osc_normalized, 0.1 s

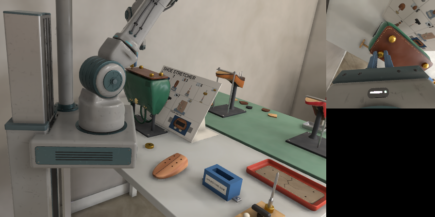R 173 499 299, 1 1 -100, 95 -31 1, 18. Base. Camera 104 -886 555, 16 93 -32, 99 -14 9

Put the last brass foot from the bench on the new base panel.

[-0.006, -0.003, -0.011, 0.000, 0.000, 0.000, 1.00, 0.000, 0.000, 0.000]
